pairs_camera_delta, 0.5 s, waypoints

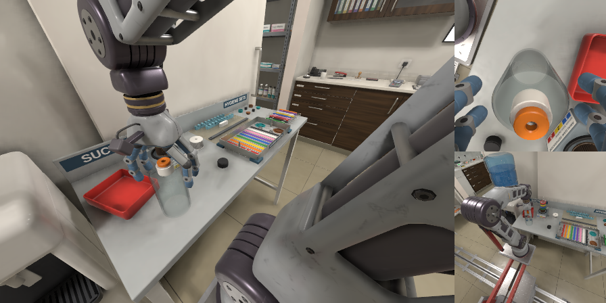R -138 50 349, -1 82 57, -99 -10 12, 99, tips 18 -58 146, 18 58 147, -18 58 147, -18 -57 147. Base. Camera 358, 0 -82 -57

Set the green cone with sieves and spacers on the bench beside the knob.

position x=-7 y=-54 z=-25 rotation rx=+1.1 ry=+0.2 rz=-0.3 grip=-4 thumb thumb_x=+0 thumb_y=+5 thumb_z=+0 index index_x=+0 index_y=-3 index_z=+0 middle middle_x=+0 middle_y=-2 middle_z=+0 ring ring_x=+0 ring_y=+3 ring_z=+0 | base forward=+0 left=+0 turn_left=+0.0
